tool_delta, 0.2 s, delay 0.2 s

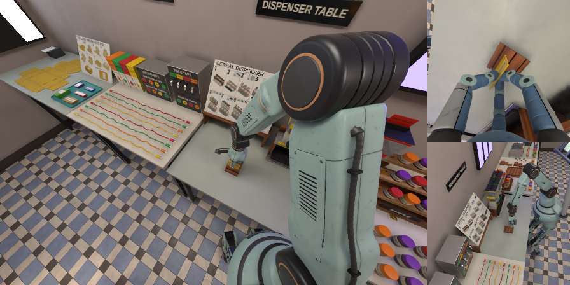R 108 659 346, 0 100 0, 46 0 89, 0, tips 0 -8 145, 5 5 144, -4 4 145. Base. Camera 720, 0 81 58, 100 0 0

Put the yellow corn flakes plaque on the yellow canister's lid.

R461532396499499500541t500530478i467480467m533479464 B500500500
